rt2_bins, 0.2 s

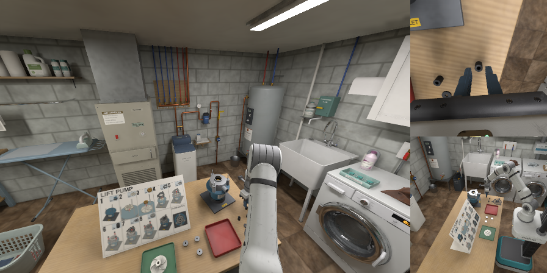R 528 -331 47, 1 0 -100, 24 -97 0, 24. Base. Camera 12 121 780, 87 -29 -39, -32 -95 0

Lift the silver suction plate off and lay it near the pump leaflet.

0 132 133 165 128 128 128 107 128 128 128
